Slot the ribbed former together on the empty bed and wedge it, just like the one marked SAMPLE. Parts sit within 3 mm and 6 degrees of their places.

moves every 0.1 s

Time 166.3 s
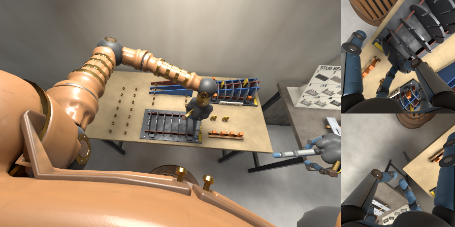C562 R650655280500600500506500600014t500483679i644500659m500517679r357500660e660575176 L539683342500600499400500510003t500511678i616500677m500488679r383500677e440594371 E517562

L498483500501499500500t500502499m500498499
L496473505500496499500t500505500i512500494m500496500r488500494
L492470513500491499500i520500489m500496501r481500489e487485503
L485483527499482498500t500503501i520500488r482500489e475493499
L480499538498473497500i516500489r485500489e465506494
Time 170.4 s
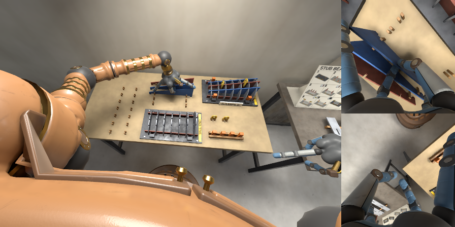C562 R650655280500600500506500600014t500483679i644500659m500517679r357500660e661575176 L507701407521598499492500400000t500511678i643500660m500492678r356500660e405614354 E517562

Lt500472479i492500506m500538467r508500506
Lt500473480i492500506r508500506
Lm500537469
L499495500r508500506
L498488499
L499479499
L499465500
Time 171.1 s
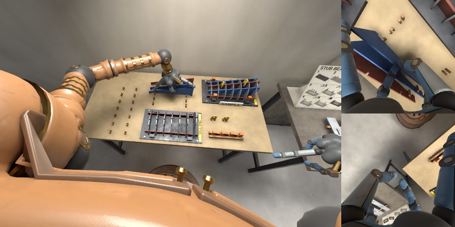C562 R650655280500600500506500600014t500483679i644500659m500517679r357500660e661575176 L507697407521598499492501400000t500510678i642500660m499492678r358500661e404612354 E517562

L498450499e495477509
L498441499e494471511
L499438497e495471511
L500442487e493475507
L500449474499501500500e490479503
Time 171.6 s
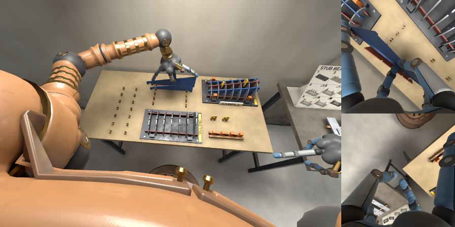C562 R650655280500600500506500600014t500483679i644500659m500517679r357500660e661575176 L507671406521598499492501400000t500510678i642500660m499492678r358500661e399599358 E517562

L499467457e488491497
L499485444e486502492
L500496438e487508490
L500498438e490510490
L500499438e493508492
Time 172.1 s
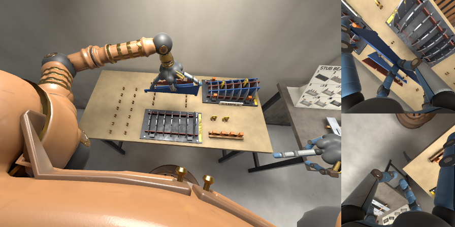C562 R650655280500600500506500600014t500483679i644500659m500517679r357500660e661575176 L508660377521598500492501400000t500510678i642500660m499492678r358500661e392599354 E517562

L500499438e495509493
L501499438e498511494
L500499438e501511496
L500500440e503512497
L500503446e506513498
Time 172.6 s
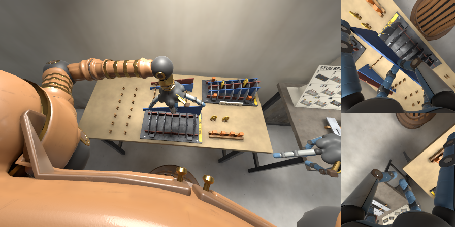C562 R650655280500600500506500600014t500483679i644500659m500517679r357500660e661575176 L509660347521598499492501400000t500510678i642500660m499492678r358500661e391605351 E517562

L499512465e504513496
L499520484e500513493
L499516496e498509494
L498509499e498505496
Le499501499
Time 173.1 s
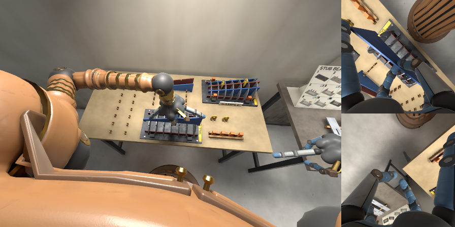C562 R650656280500600500506500600014t500483679i644500659m500517679r357500660e661575176 L509668334521598499492500400000t500510678i642500660m499492678r358500661e391611348 E517562

hold
hold
L499498499
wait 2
L499498499
hold
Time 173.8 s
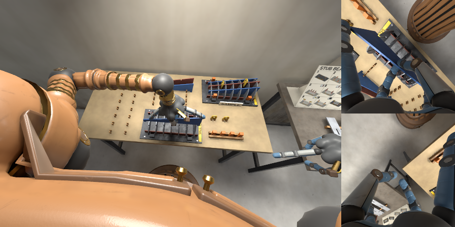C562 R650656280500600500506500600014t500483679i644500659m500517679r357500660e661575176 L509669334521598498491500400000t500510678i642500660m499492678r358500661e391611348 E517562

hold
hold
L498500500500500499500
L498502500501500498500
L499503500
L499503499
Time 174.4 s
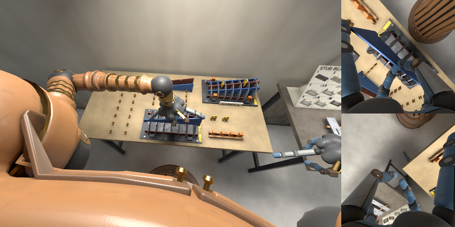C562 R650655280500600500506500600014t500483679i644500659m500517679r357500660e661575176 L509671334522597499491501400000t500510678i642500660m499492678r358500661e390612347 E517562

L499504500
L498505500
L498509499
L498512499
L498517499i492500506m501537468r508500506e501504498
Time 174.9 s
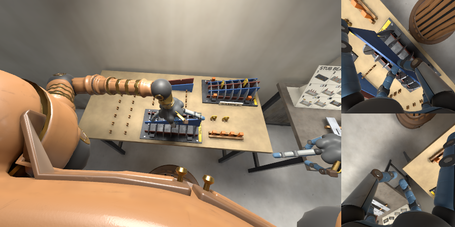C562 R650656280500600500506500600014t500483679i644500659m500517679r357500660e661575177 L509677335524597499492501400000t500510678i645500658m499492678r362500664e389614345 E517562

L498520499i492500506r508500505
L499518499
L499517499
L498514499r508500505
L498511499
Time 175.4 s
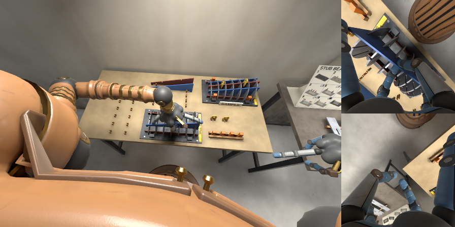C562 R650655280500600500506500600014t500483679i644500659m500517679r357500660e661575176 L509687335522597499491501400000t500510678i645500658m499492678r364500665e389618343 E517562

L498505499
hold
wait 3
L499499499
L499500499
L499502499
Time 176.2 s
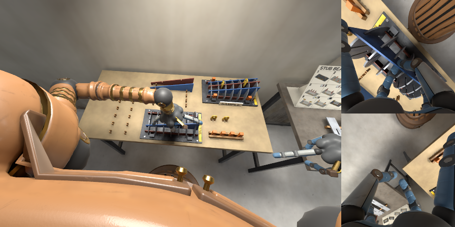C562 R650655280500600500506500600014t500483679i644500659m500517679r357500660e661575176 L509689335522598499491501400000t500510678i645500658m499492678r364500665e390619342 E517562

L499503499
L499503499501500499500
L499502499
L499502499
L499503499
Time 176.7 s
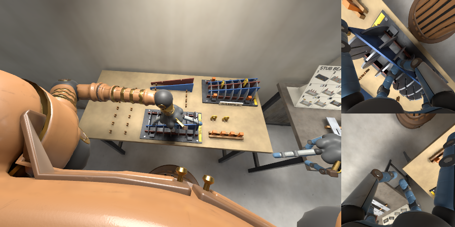C562 R650655280500600500506500600014t500483679i644500659m500517679r357500660e661575177 L509691335521598500491502400000t500510678i645499658m499492678r364500664e390620342 E517562

L499504499
L499504499500500498500
L499503499
hold
L498498500500500500500
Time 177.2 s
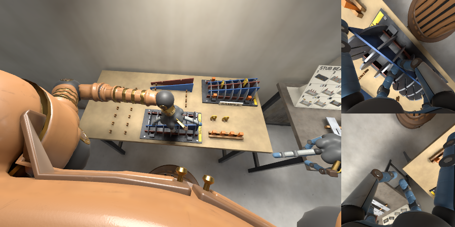C562 R650656280500600500506500600014t500483679i644500659m500517679r357500660e661575177 L509692335520598501491502400000t500510678i644499658m500492678r363500664e391620343 E517562

hold
hold
hold
L499498499
L499500499t500483489i495500504m500525482r505500503
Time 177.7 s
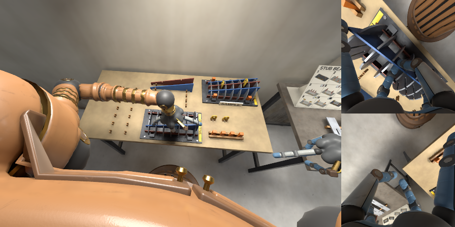C562 R650655280500600500506500600014t500483679i644500659m500517679r357500660e661575177 L509692335519598501491502400000t500510678i645499658m500492678r364500665e392620343 E517562

L499499499t500497498i499500501m500505497r501500501
Lt500501500i500500501m500499500r501500500
L499498499t500501500i499500500m500499500
L499495499t500502499i500500499m500499499r501500500
L499489499t500502499i499500500m500498499r500500501
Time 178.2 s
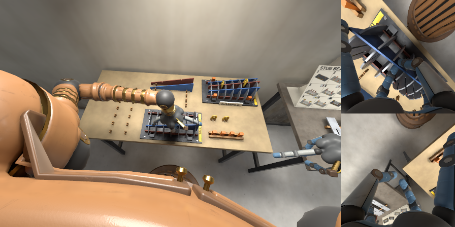C562 R650655280500600500506500600014t500483679i644500659m500517679r357500660e661575177 L509691335519598501491502400004t500513678i644499658m499489678r365500664e392620343 E517562

L499481501t500503500m500497499
L499471506t500502500
L499470517t500501501i501500500m500496501r497500498e500483511
L498484537t500501501r494500495e498482510
L498498553499500499500r493500494e498484508
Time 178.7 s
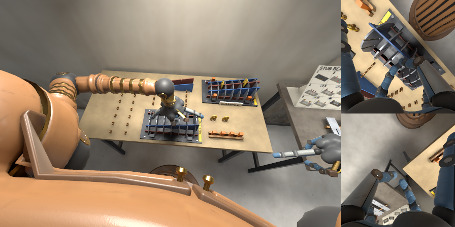C562 R650656280500600500506500600014t500483679i644500659m500517679r357500660e661576177 L509680344519598501491503400011t500516679i646499657m499485678r361500663e391614347 E517562

L498502559t500501500m501498501r494500496
L498502559r497500498
L498502559500500499500r498500499
L499501558e508490511
L499501558e511490512
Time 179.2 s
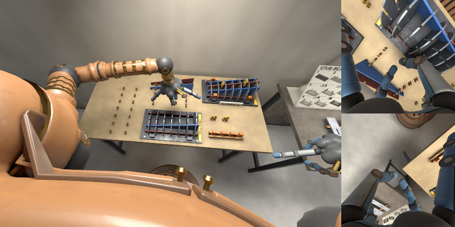C562 R650655280500600500506500600014t500483679i644500659m500517679r357500660e661575176 L509681373520598499491500400014t500517679i646499658m500484679r354500658e393607351 E517562

L498502558501500499500e514491512
L497502559e516492512
L498501558500499499500e519494513
L498501555e521494513
L498504547501500499500e520496511
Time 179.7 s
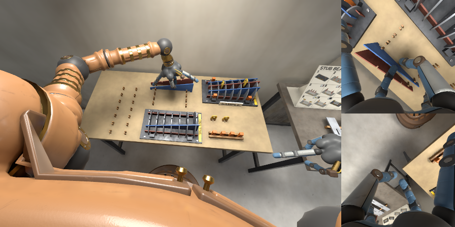C562 R650656280500600500506500600014t500483679i644500659m500517679r357500660e661575176 L508682408522598497491499400014t500517679i646499658m500484679r354500658e403603358 E517562

L499509532e516501507
L499513517e511505503
L498511506
L498507500
hold
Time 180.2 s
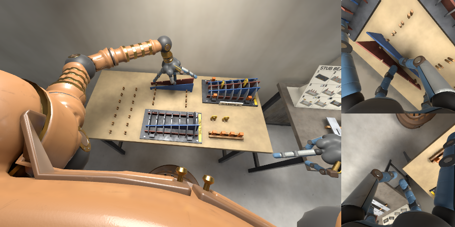C562 R650655280500600500506500600014t500483679i644500659m500517679r357500660e661575176 L508687417522598498491500400014t500517679i646499658m500484679r354500658e407604360 E517562

hold
hold
L499507500
L499515500500499500500
L499523500
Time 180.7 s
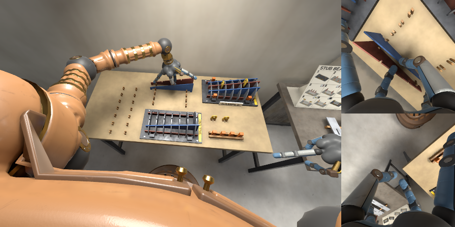C562 R650655280500600500506500600014t500483679i644500659m500517679r357500660e661575176 L508691418522598498492500400014t500517679i646499658m500484679r354500658e408606359 E517562

L498526501500499501500e510510499
L499522500e508507499
L499514500
L499507499
hold
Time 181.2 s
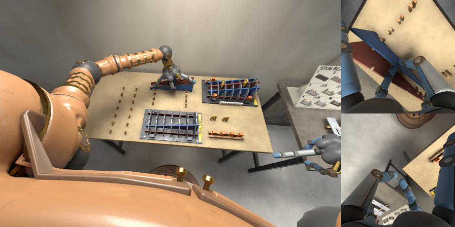C562 R650656280500600500506500600014t500483679i644500659m500517679r357500660e661575176 L508701418521598498492500400012t500517679i646499658m500485678r354500658e411610358 E517562

Lm499497501
hold
Lt500498500m499500501
L499501500t500496500m500503501
L499501501t500495500
Lt500495500m500505500
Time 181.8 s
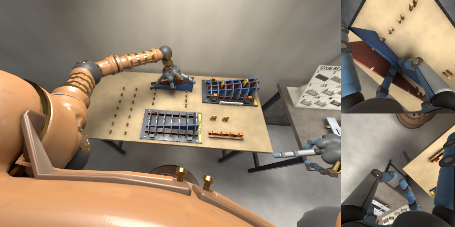C562 R650655280500600500506500600014t500483679i644500659m500517679r357500660e661575176 L508701418521598498492500400005t500512679i646499658m500488679r354500658e411611358 E517562

Lt500495500m500505500
Lt500501500m500505500
Lt500494496i499501501m500509494
Lt500483489i494501505m500524482r504500503
Lt500472480i492500506m500535470r508500506
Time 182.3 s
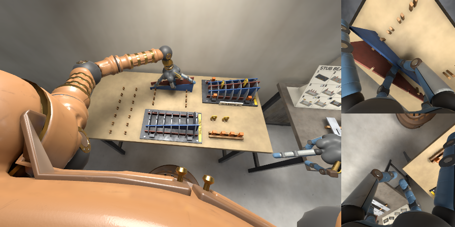C562 R650655280500600500506500600014t500483679i644500659m500517679r357500660e661575176 L508701418521598498492500400000t500510678i644500659m500491678r355500659e411611358 E517562

Lt500472479i492500506m500538467r508500506
Li492500506r508500506
hold
L499496499
L499489499r508500506
L499481499
L498469497
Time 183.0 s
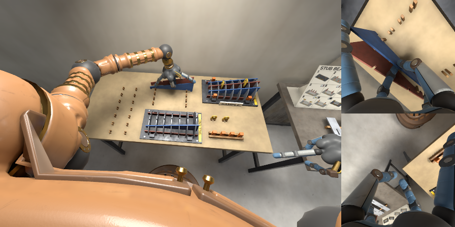C562 R650655280500600500506500600014t500483679i644500659m500517679r357500660e660575175 L508698418521598498492500400000t500509678i643500660m500492678r358500661e410609358 E517562

L498460491e490483504
L499462474e483485500
L500471456e479493494
L501478446e480499491
L501479445e482500491
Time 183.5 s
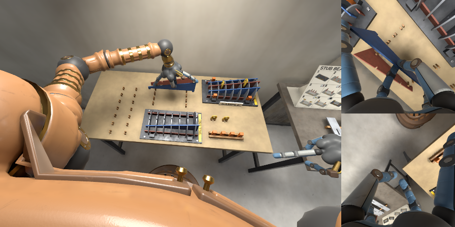C562 R650655279500600500506500600014t500483679i644500659m500517679r357500660e661575176 L509681401521598499493501400000t500509678i643500660m500492678r358500661e400604357 E517562

L500480445e484499492
L500481445e486500492
L501481444e489501493
L501480444e491501495
L500481447e494500497
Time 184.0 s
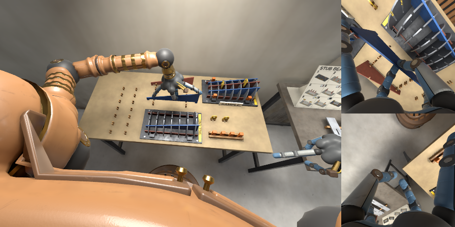C562 R650656280500600500506500600014t500483679i644500659m500517679r357500660e661575176 L510671372521598500493501400000t500509678i643500660m500492678r358500661e392604352 E517562

L500484451499501499500e497501497
L500489462e499502498
L500495474e501503499
L500501487e502504499
L499504495e502503499
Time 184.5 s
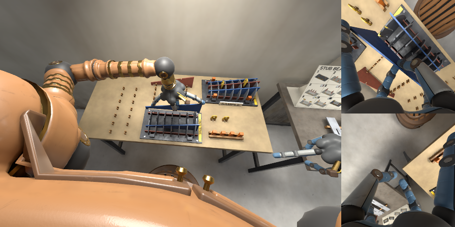C562 R650655280500600500506500600014t500483679i644500659m500517679r357500660e661575176 L511668354522598499492501400000t500509678i643500660m500492678r358500661e391605351 E517562

L499502499499500500500
hold
hold
L498498499
hold
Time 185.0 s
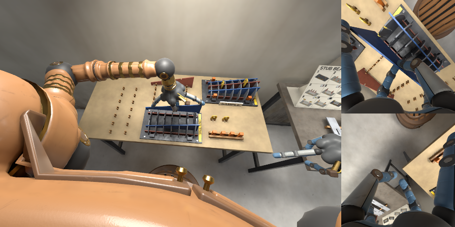C562 R650655280500600500506500600014t500483679i644500659m500517679r357500660e661575176 L510669354521598498492500400000t500509678i643500660m500492678r358500661e391606351 E517562

L498500499501500499500
L499501499
L499503499501500499500
L498504499
L498504499
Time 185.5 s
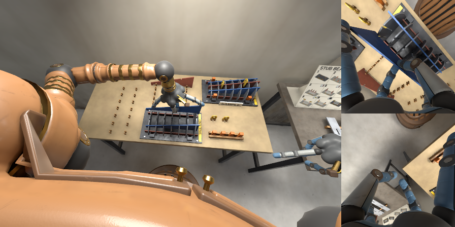C562 R650655280500600500506500600014t500483679i644500659m500517679r357500660e661575176 L511672354522597500492501400000t500509678i643500660m500492678r358500661e391607350 E517562

L498505500
L498509499
L499513499
L499516499
L498517499e501505497
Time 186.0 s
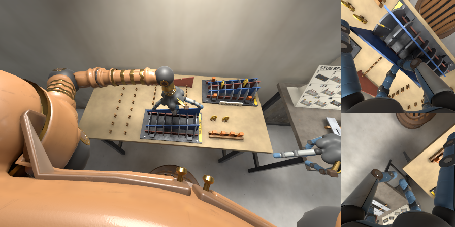C562 R650655280500600500506500600014t500483679i644500659m500517679r357500660e661575176 L511679354522598499492501400000t500509678i643500660m500492678r358500661e391611348 E517562

L498516499
L498516499
L499514499
L499510499
L498504499
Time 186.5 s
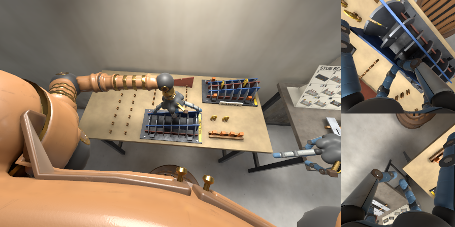C562 R650656280500600500506500600014t500483679i644500659m500517679r357500660e661575176 L511688354522598500492501400000t500509678i643500660m500492678r358500661e391615346 E517562

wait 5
L499497499
hold
hold
hold
L499499499
L499501499
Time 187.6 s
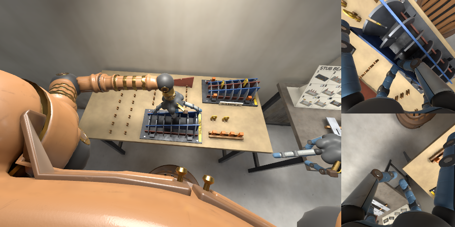C562 R650656280500600500506500600014t500483679i644500659m500517679r357500660e661575176 L511688354522598500492501400000t500509678i643500660m500492678r358500661e391615346 E517562

L498502499
L498503499
L499503499
L499502499
L499502499501501500500
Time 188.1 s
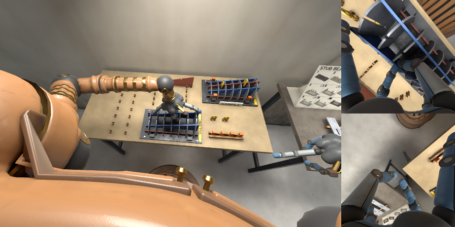C562 R650656280500600500506500600014t500483679i644500659m500517679r357500660e661575176 L511691354522598500492501400000t500509678i643500660m500492678r358500661e391616345 E517562

L498502499
L498502499500500500500
L498502499
hold
L499501499
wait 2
L499503499t500486491i496500503m500521486r504500503
L499502499t500499500i500500501m500501500r500500501
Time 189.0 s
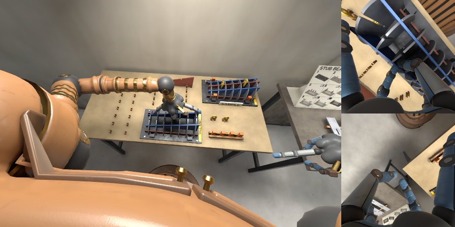C562 R650656280500600500506500600014t500483679i644500659m500517679r357500660e661576177 L510692355521598500492502400000t500509678i643500659m500491678r358500660e392617345 E517562

L499501499t500501500i499500500m500499500r501500500
L499500499t500501499m500499499r500500499
L499493499t500502499i499500500m500499499r501500501
L499484500t500502499i501500499m500498499r501500501
L499473506t500504500i505500496m500497499r497500497
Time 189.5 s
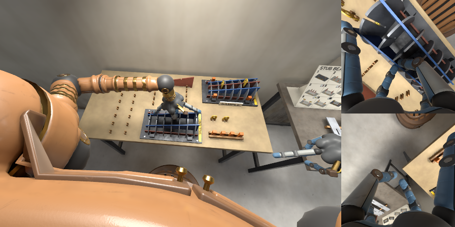C562 R650656280500600500506500600014t500483679i644500659m500517679r357500660e661575176 L511689354522598500492502400005t500513678i639499663m500488678r359500662e391616345 E517562

L498468515t500502500i505500495m500496500r495500496e500482511
L498479535t500502501i507500493r497500497e502481513
L498493553i505500496m500497501r498500498e506486512
L498500561499500499500t500501501r499500499e508489511
L498500562r498500498e510491511
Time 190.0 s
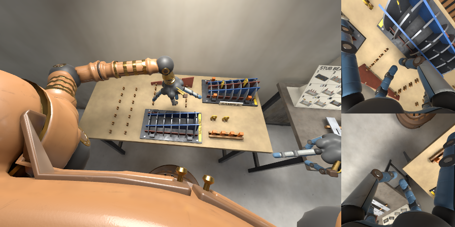C562 R650655280500600500506500600014t500483679i644500659m500517679r357500660e661575177 L510680376522598499492501400013t500516679i645499659m500484678r356500659e393607352 E517562

L497500561t500501500i501500499e513491512
L497499561501500499500e517492513
L497499561e519492513
L498500560500500499500e522493514
L498500559e525493514
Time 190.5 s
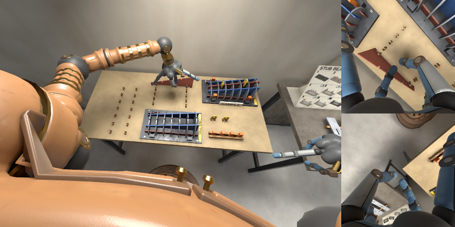C562 R650656280500600500506500600014t500483679i644500659m500517679r357500660e661576176 L509680406523597498491500400014t500517679i646499657m500483678r354500657e403603359 E517562

L498501555501499499500e526494513
L497506541e522496510
L497511525
L498511511
L499509502
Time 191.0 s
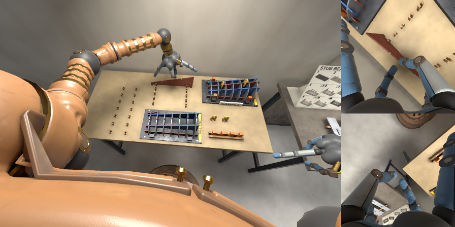C562 R650655280500600500506500600014t500483679i644500659m500517679r357500660e660575176 L509684429524597497492499400014t500517679i646499657m500483678r354500657e413602363 E517562

hold
hold
hold
L499507501
L499515503
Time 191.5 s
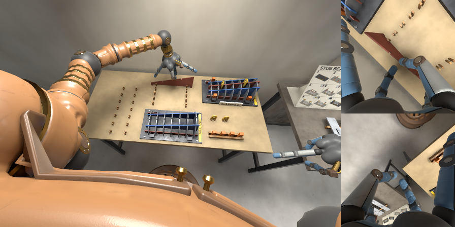C562 R650655280500600500506500600014t500483679i644500659m500517679r357500660e661575176 L509687429524597498492500400014t500517679i646499657m500483678r354500657e414603363 E517562

L499521503
L498524503
L499521501e508508499
L499514499e506504500
L499506499
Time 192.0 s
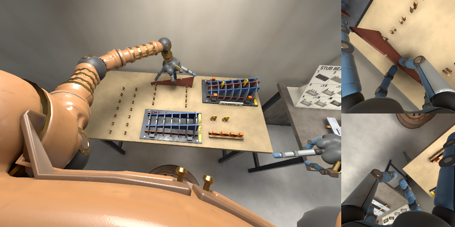C562 R650655280500600500506500600014t500483679i644500659m500517679r357500660e660575176 L509698431524597498492500400014t500517679i646499657m500483678r354500657e417607362 E517562

hold
hold
L498499500
Lt500498500m500502500
Lt500496500m500504500
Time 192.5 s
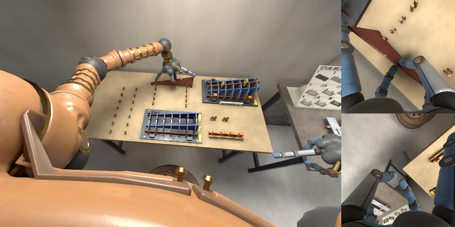C562 R650655280500600500506500600014t500483679i644500659m500517679r357500660e661575176 L509698431524597498492500400012t500516679i646499657m500484679r354500657e417608362 E517562

L499500499t500496500m500504500
Lt500495500m500505500
Lt500501500m500505500
L499499499m500505500
Lm500505500
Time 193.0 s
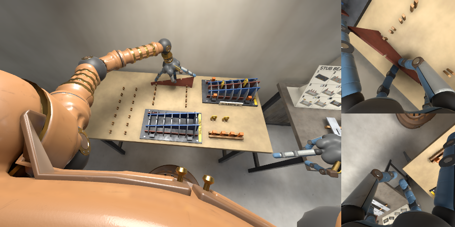C562 R650655280500600500506500600014t500483679i644500659m500517679r357500660e661575176 L509698431524597498492500400005t500514679i646499657m500490679r354500657e417608362 E517562

Lt500490495i498501502m500511493r502500502
Lt500479489i494501505m500525481r505500505
Lt500471481i493500506m500536468r508500506
Lt500473480i492500506m500537467r508500506
L499498500t500473481i492500506m500538467r508500506
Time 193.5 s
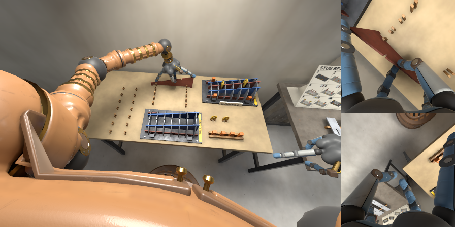C562 R650655280500600500506500600014t500483679i644500659m500517679r357500660e661575176 L509699430524597498492500400000t500510678i643500660m500493678r358500660e417608362 E517562

L499496500r508500506
L499488500
L499478500i492500506
L499461500
L498446498e491476507
